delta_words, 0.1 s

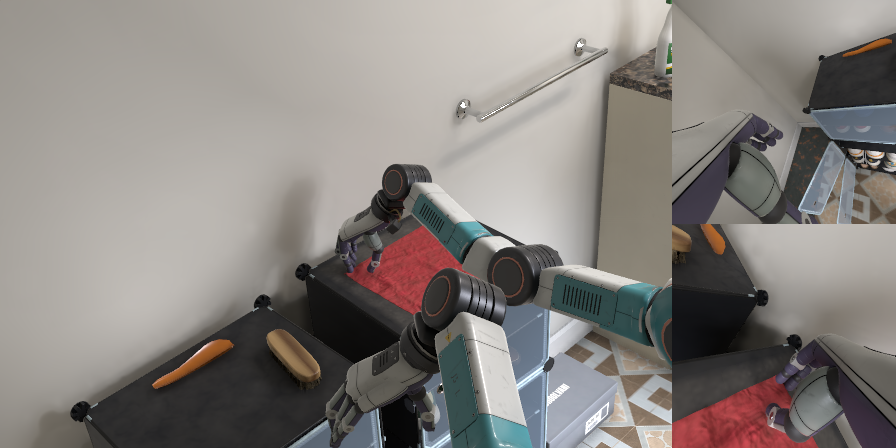R -58 1035 1458, 0 100 0, -96 0 27, 26, tips 15 27 121, 21 68 123, 4 68 123, -13 69 119, -28 71 108. L -26 809 797, 0 100 0, 100 0 -6, 93, tips 15 10 122, 21 -103 119, 4 -105 123, -13 -106 119, -28 -102 98. Camera 1057, -6 54 84, 99 10 0

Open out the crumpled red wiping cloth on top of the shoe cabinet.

R left 1 down 5 near 1 ccw 2 open 1t500499500i500500500m500500500r500500500l500500500 L right 0
